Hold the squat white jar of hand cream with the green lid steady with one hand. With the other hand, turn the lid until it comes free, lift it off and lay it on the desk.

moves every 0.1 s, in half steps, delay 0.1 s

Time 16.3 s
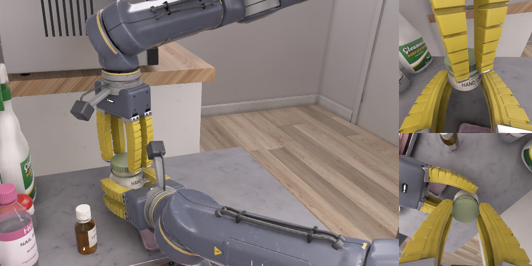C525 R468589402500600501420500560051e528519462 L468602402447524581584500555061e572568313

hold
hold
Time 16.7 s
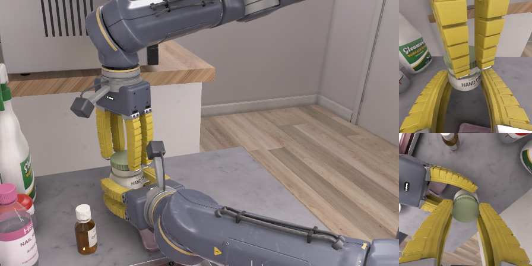C525 R468588402500600501420500560051e528518463 L468602402447524581584500555061e572568313

R514476514
R531486531
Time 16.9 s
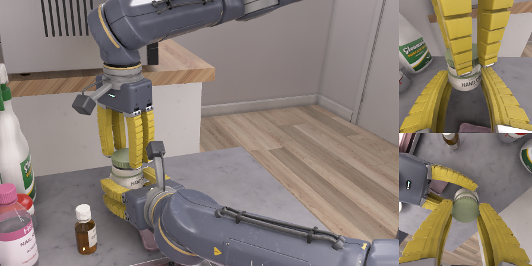C525 R469586403500600501420499560051e527518464 L468602402447524581584500555061e572568313

R550508545
R561526556 L500500500
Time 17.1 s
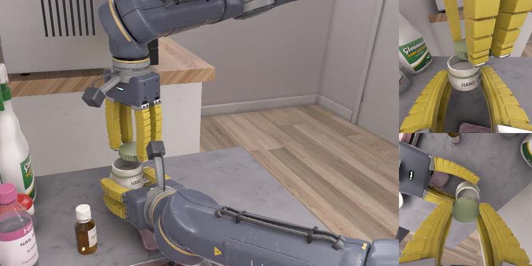C525 R473585407499600501420499560051e527518471 L468602402447524581584500555061e572568313

R563536557499500498500
R559542552
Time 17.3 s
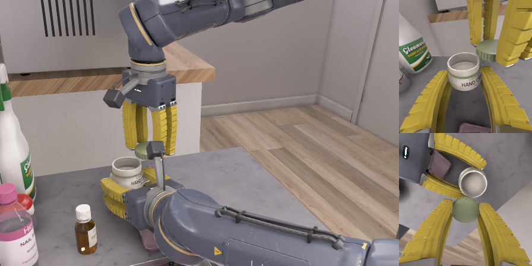C525 R479588413499600501420499560051e528521481 L468602402447524581584500555061e572568313

R552548544
R542552535
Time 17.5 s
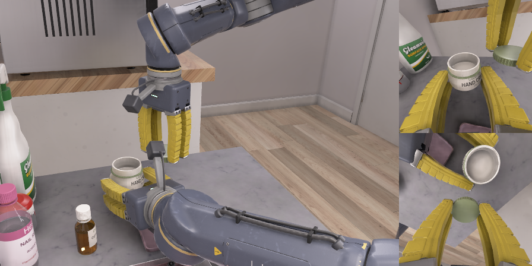C525 R486593418499600500420499560051e530525490 L468602402447524581584500555061e572568313

R530552527
R519550516
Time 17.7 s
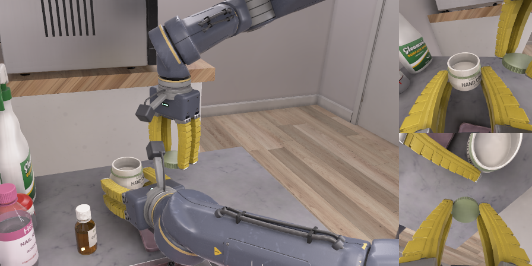C525 R490599422500600500420500560051e533529495 L468602402447524581584500555061e572568313

R510544509
R504538505
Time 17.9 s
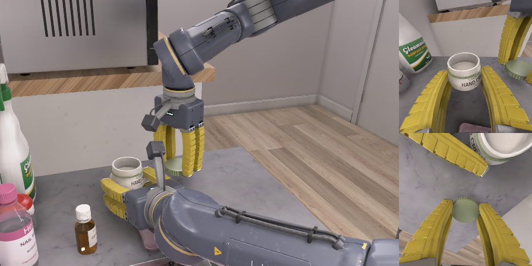C525 R492604423500600500420500560051e535532497 L468602402447524581584500555061e572568313

R501532502
R502524499
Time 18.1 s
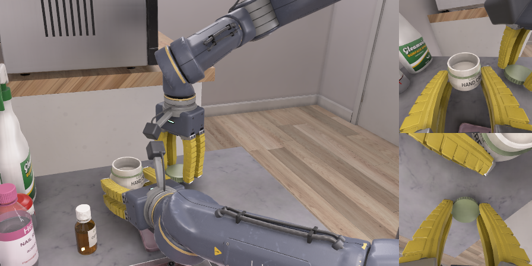C525 R492608424500600500420500560051e536535496 L468602402447524581584500555061e572568313

R500516500498498501528
hold
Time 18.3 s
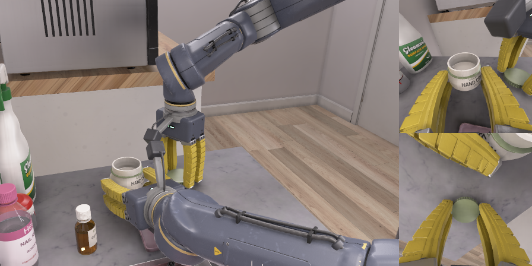C525 R492610423500600500420500560051e537536496 L468602402447524581584500555061e572568313

R500504500500500500500
hold
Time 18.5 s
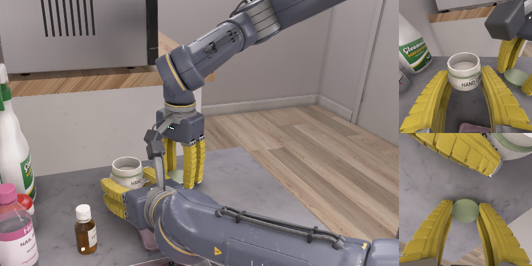C525 R492611424500600500420500559053e537537496 L468602402447524581584500555061e572568313

hold
hold
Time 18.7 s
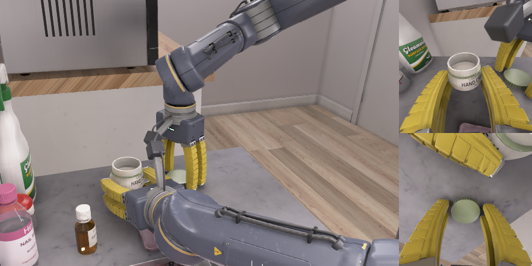C525 R492611424500600500420500560075e537537496 L468602402447524581584500555061e572568313

hold
hold
R500478500500502500500
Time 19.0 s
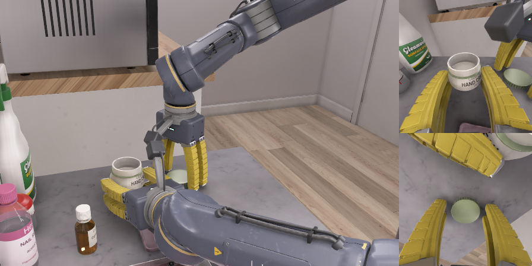C525 R492611424500600500420500560077e537537496 L468602402447524581584500555061e572568313

R498454501500506500500
R491432495500510500500
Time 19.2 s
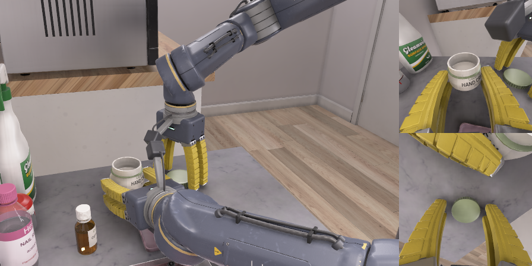C525 R492610423500600500420500560077e537536496 L468602402447524581584500555061e572568313

R483420485500512500500
R467418470500512500500
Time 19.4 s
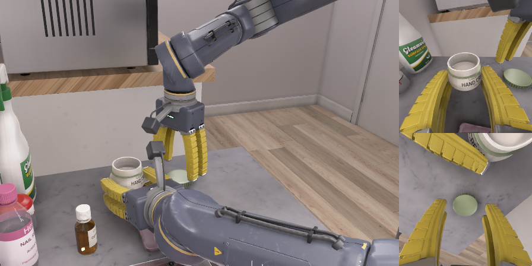C525 R491602423500600500422500563077e535532497 L468602402447524581584500555061e572568313

R451426457502514499500
R439444444502514499500
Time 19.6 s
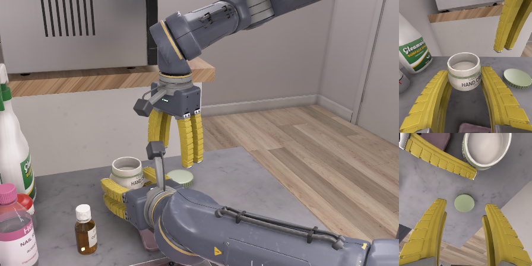C525 R488593420499600500425500566077e531526495 L468602402447524581584500555061e572568313

R433466440500514500500
R437488443500514500500
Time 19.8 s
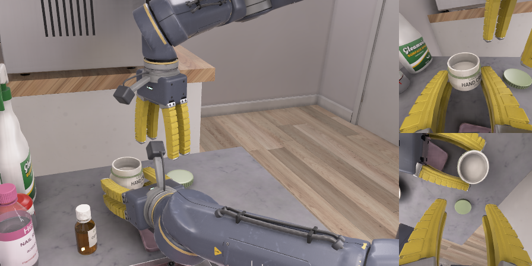C525 R481587414500600500429500571077e528521486 L468602402447524581584500555061e572568313

R444504451500514500500
R460522464499512503500
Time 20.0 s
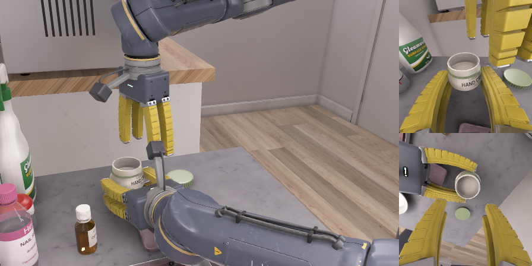C525 R474585408501600500433500574077e527518476 L468602402447524581584500555061e572568313

R474534478499512503500
R487534490501510502500
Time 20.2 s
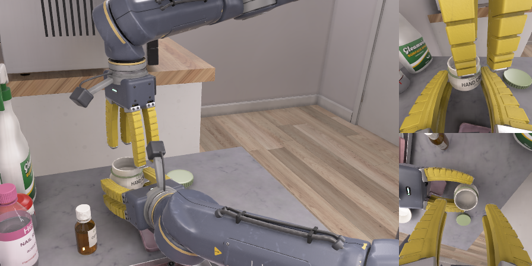C525 R470587404501600500437501577077e527518467 L468602402447524581584500555061e572568313

R496524495501506502500
R498512501
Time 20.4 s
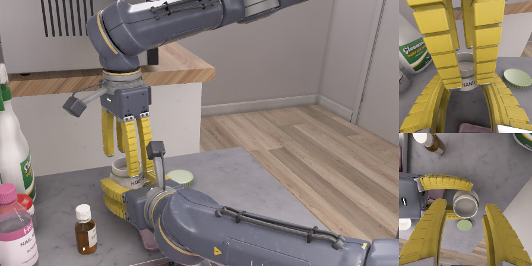C525 R468590403501600500440501580077e528519463 L468602402447524581584500555061e572568313

R498506501499502503500
R500502500
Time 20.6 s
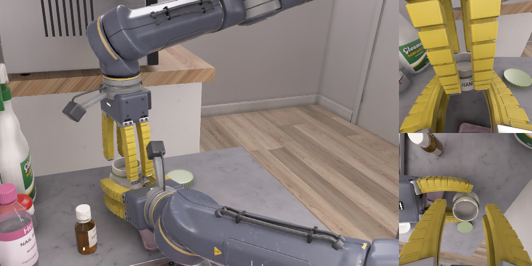C525 R468592403501600500441500580077e528520462 L468602402447524581584500555061e572568313

R501500502500500500460
R500500500500500500460
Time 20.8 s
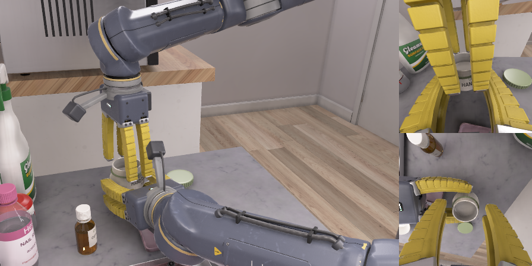C525 R468592402500600500441500581077e528520463 L468602402447524581584500555061e572568313

R500500500500500500460
hold
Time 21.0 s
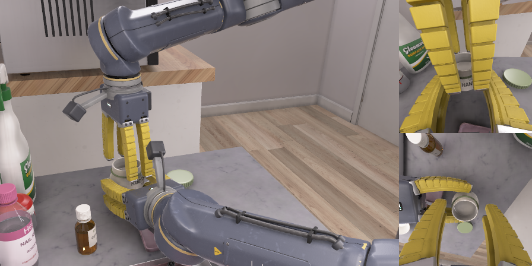C525 R468592403500600500441500581077e528520463 L468602402447524581584500555061e572568313

R500500500
R500500500500500500466
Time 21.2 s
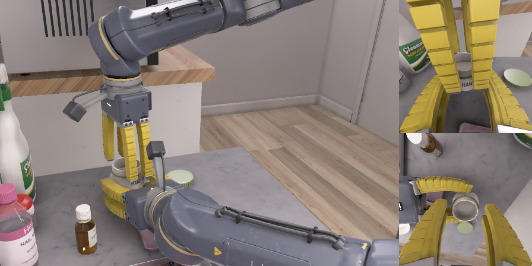C525 R468592403500600500441500581070e528520463 L468602402447524581584500555061e572568313

hold
hold
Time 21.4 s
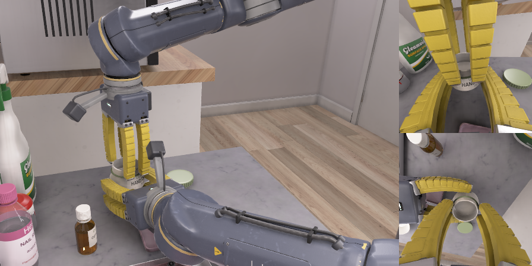C525 R468592402500600500441500581047e528520463 L468602402447524581584500555061e572568313

hold
hold
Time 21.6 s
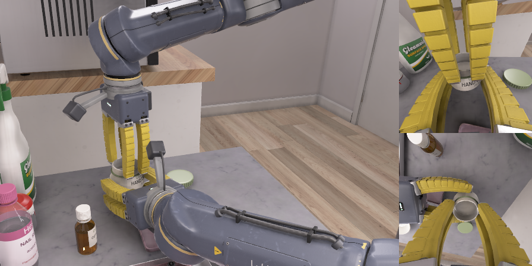C525 R468592403500600500441500581045e528520463 L468602403447524581584500555061e572568313

hold
hold
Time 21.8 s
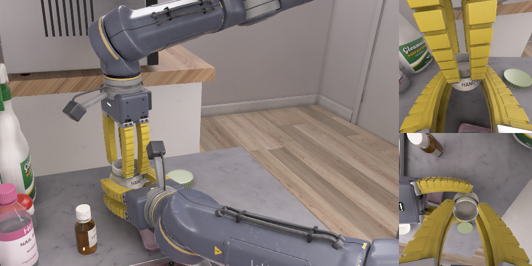C525 R468592403500600500441500581045e528520463 L468602403447524581584500555061e572568313

R500502500500498500490 L501498497500500500528
hold
hold
